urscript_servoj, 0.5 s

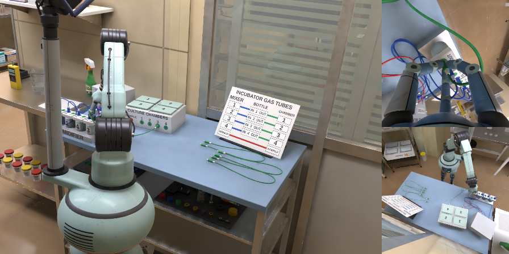R joints -35 39 89 -154 -48 83, 414 403 121, -17 34 -92, -37 85 38, 7, tips 0 -13 143, 9 5 145, -9 6 145. Torso joints 314. Base. Camera -1013 -704 897, 84 35 -42, 41 -91 5
servoj([-0.6044, 0.6742, 1.5493, -2.6829, -0.8443, 1.4524])
rq_move(243)
set_thumb([0.000, -0.013, 0.143])
set_index([0.009, 0.005, 0.145])
set_middle([-0.009, 0.006, 0.145])
set_torso([0.314])
set_base([0.000, 0.000, 0.0000])

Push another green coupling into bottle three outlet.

servoj([-0.6072, 0.6679, 1.5458, -2.6892, -0.8571, 1.4625])
rq_move(255)
set_thumb([0.000, -0.002, 0.138])
set_index([-0.009, -0.006, 0.132])
set_middle([0.009, -0.005, 0.133])
set_base([0.000, 0.000, -0.0001])
